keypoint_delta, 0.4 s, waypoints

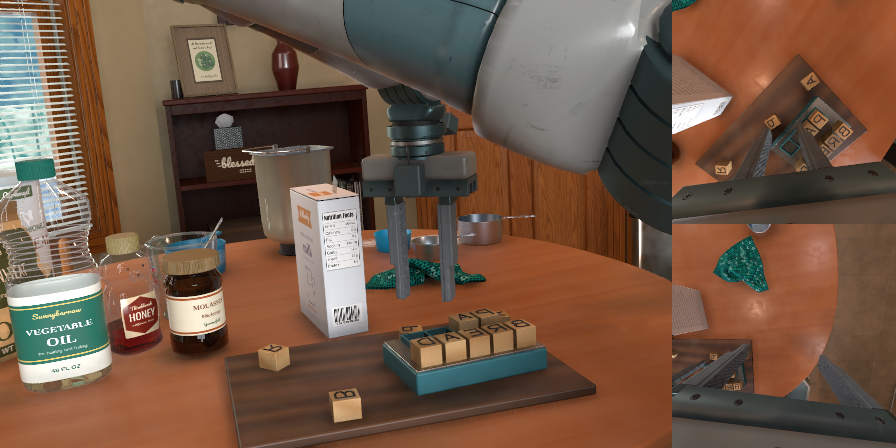R 318 78 1007, 0 100 0, 100 0 8, 128. L 90 254 837, 0 100 0, 91 0 -42, 46. Camera 345, -2 19 98, 100 8 0

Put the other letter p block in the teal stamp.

R500500500501499500501500500 L481526515507499528495499475
